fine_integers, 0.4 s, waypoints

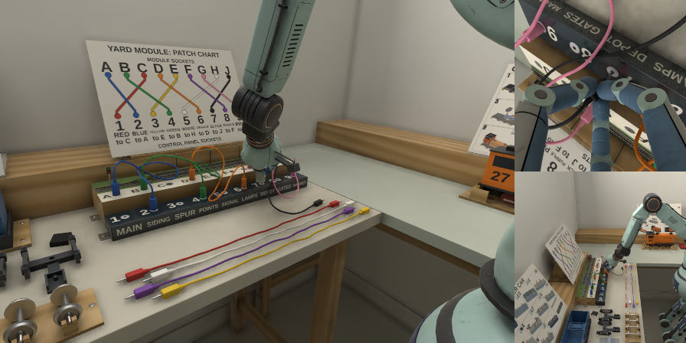R 543 -100 71, 49 -46 -74, 34 88 -32, 5, tips 0 -12 146, 4 3 144, -12 8 146. Base. Camera -39 349 326, 76 -56 -33, -58 -81 4
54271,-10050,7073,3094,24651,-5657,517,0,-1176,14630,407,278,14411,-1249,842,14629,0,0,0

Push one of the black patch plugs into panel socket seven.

54474,-10018,6699,3016,24581,-5894,0,0,-678,14410,335,246,14382,-744,235,14331,5,1,0
